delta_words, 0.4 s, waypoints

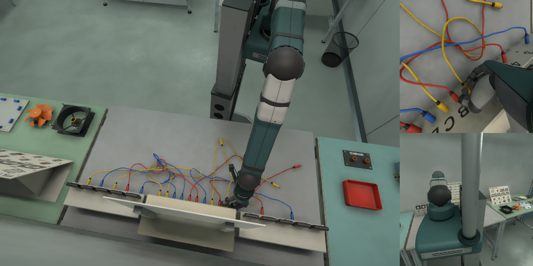R 95 897 102, -67 68 -30, 74 66 -16, 2, tips 18 35 106, 19 58 109, 7 45 63. Base. Camera 943, -1 90 44, 100 1 0

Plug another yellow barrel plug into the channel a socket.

R right 0 cw 1 open 8t500495500i499507499m500499507 B500500500
